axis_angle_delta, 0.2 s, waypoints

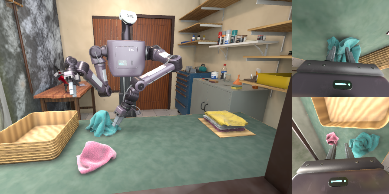R 421 -315 240, 57 16 -80, -82 5 -57, 28. L 440 -80 48, -6 -48 -88, 80 -55 25, 31. Base. Camera 1298 -14 453, -95 13 -27, 13 99 0

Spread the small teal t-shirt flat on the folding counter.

right position: -0.1 -0.1 0.0; rotation: -0.84 0.42 -0.34 0.5
left position: -0.1 -0.6 -1.6; rotation: -0.48 -0.64 0.61 0.2
base: 0.0 -0.1 0.0
